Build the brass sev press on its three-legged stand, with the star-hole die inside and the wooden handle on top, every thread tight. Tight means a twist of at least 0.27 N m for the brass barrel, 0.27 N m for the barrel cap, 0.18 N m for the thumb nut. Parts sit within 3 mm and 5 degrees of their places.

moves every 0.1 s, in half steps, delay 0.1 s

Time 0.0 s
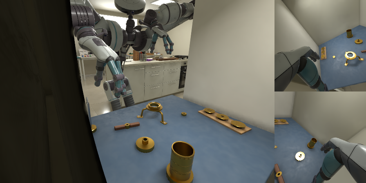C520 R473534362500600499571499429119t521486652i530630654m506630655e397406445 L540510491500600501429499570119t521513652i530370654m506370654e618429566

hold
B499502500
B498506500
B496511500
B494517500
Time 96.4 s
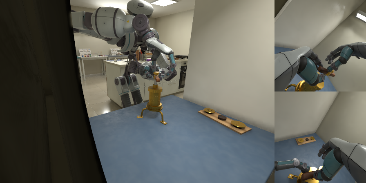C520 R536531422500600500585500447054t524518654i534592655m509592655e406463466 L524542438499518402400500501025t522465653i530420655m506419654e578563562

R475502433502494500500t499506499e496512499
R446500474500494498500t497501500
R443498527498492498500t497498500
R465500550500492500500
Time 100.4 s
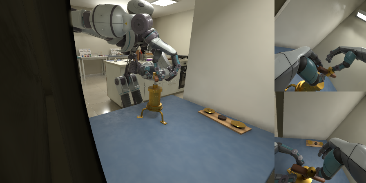C520 R531532418500600500599500486043t518528652i534592655m509592655e402469467 L524542437499518402400500501025t521465653i530419655m506419654e578563562

R503500544500494500500t506495501
R527500538500494500500t507499501
R551500529502494502500t505503500
R561500509502494502500t503506500
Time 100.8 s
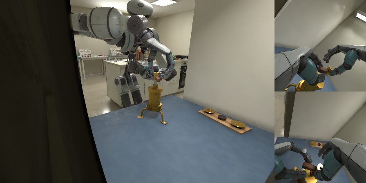C520 R532532426500600500600499491055t522516654i534592655m509592655e403468467 L524542438499518402400500501025t521465653i530420655m506419654e578563562

R543500460500492500500t501508499
R507502428500492498500t499504500
R463502453500494498500t497501500
R439500499500494500500t497499500
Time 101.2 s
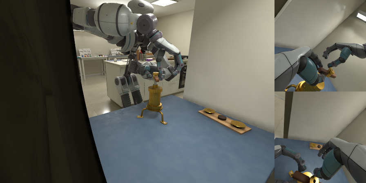C520 R538532418500600500600500497047t524525653i534592655m509592655e409465464 L525542438499518402400500501025t521465653i530420655m506419654e579563562

R447498530498494500500
R469500542500494500500t502493501
R496500546500494500500t506495501
R522500543500494500500t507499500
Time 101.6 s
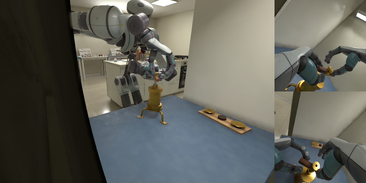C520 R529532423500600500600500501051t517521653i534592655m509592655e401469468 L524542437499518402400500501025t521465653i530420655m506419654e578563562

R548500535502494500500t507502500e528486485
R562500517502494500500t505507500
R548500467500494500500t501509499
R517500430500494500500t499505500
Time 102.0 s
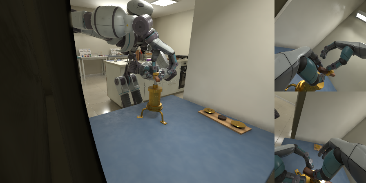C520 R538532428500600500600500506050t525522654i534592655m509592655e410465464 L524542438499518402400500501025t521465653i530420655m506419654e578563562

R470502451500494500500t497501500
R440502493500494500500t497499500
R442498522500494500500t498497500
R463500537500494500500t502493501
